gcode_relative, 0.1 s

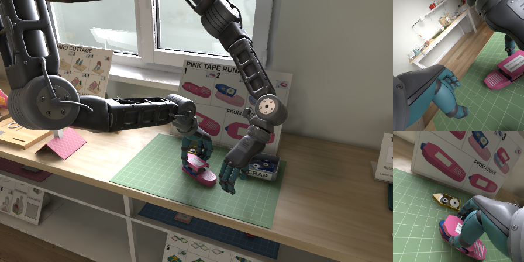R 274 57 41, -7 -12 -99, 39 91 -14, 45, tips 16 14 124, 21 74 125, 4 74 125, -12 73 121. L 436 -29 62, 0 0 -100, 46 89 0, 56, tips 15 -11 124, 21 -83 126, 4 -82 125, -12 -83 121. Base. Camera 572 -697 593, -31 82 -48, 93 37 2

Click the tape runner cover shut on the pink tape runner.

T1 G91 G1 X-0.1 Y0.0 Z-2.2 A0.0 B0.0 C0.0 S30.0
